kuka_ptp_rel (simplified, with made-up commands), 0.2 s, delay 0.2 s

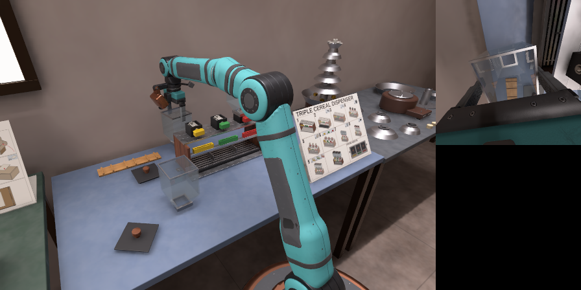R joints 10 22 75 0 83 -94, 866 -138 188, 0 0 -100, -100 10 0, 104. Base. Camera -47 526 668, 60 -62 -50, -72 -69 -1

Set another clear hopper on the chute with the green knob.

PTP_REL {A1 1.05, A2 -1.38, A3 -3.14, A4 0.01, A5 4.77, A6 -0.24}
GRIP(94.4)
